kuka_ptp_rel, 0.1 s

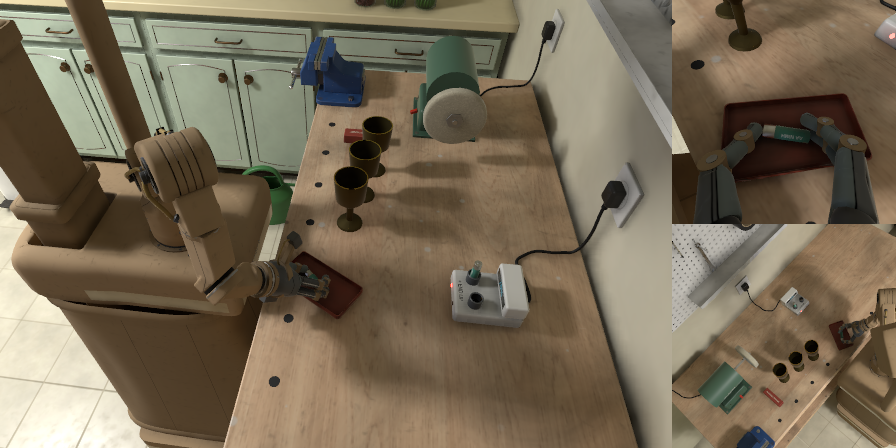R joints 50 46 136 69 58 -117, 308 -28 22, 51 57 -64, 80 -60 10, 43, tips 0 -30 122, 10 23 122, -10 33 123. Torso joints 484. Camera 417 -539 740, -9 67 -74, 99 13 0

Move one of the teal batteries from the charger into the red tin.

GRIP(47.9)
SET_thumb({thumb_x 0.0, thumb_y -2.3, thumb_z 0.1})
SET_middle({middle_x 0.0, middle_y 1.4, middle_z 0.0})
